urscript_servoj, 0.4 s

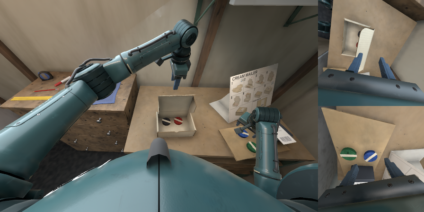R joints 1 18 20 111 1 -100 38, 386 -467 95, 21 -34 -92, 84 55 -1, 76. L joints 83 -6 -68 64 64 -104 -21, 523 -74 300, 16 3 -99, 98 9 16, 48. Torso joints 480. Base. Head 0 49. Camera 107 0 605, 66 0 -75, 0 -100 0
servoj([0.0241, 0.3082, 0.3523, 1.9452, 0.0225, -1.7478, 0.6673]) # right
rq_move(79) # right
servoj([1.4484, -0.1089, -1.1931, 1.1106, 1.1141, -1.8162, -0.3641]) # left
rq_move(143) # left
set_torso([0.480])
set_base([0.000, 0.000, 0.0000])
set_head([-0.0001, 0.8503])

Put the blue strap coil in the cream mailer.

servoj([0.0335, 0.3137, 0.3600, 1.7420, 0.0256, -1.5572, 0.6528]) # right
rq_move(90) # right
set_base([0.000, 0.000, 0.0001])
